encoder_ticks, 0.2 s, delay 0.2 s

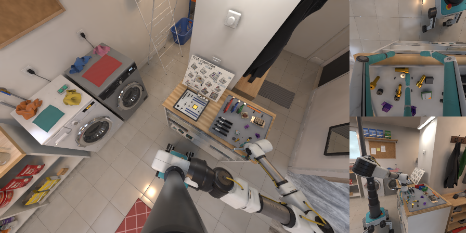R joints 63 98 -92 133 72 -67 -9, 318 -467 17, 0 0 -100, 67 74 0, 84, tips 0 -49 199, 42 24 200, -42 24 200. Torso joints 421. Base. Camera 33 9 1060, 34 14 -93, 37 -93 -1
2767,3161,1007,3560,2866,1287,1944,84,0,-49,199,42,24,200,-42,24,200,421,0,0,2048

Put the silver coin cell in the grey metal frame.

2763,3173,1007,3550,2873,1296,1922,84,0,-49,200,42,24,200,-42,24,200,421,0,0,2048
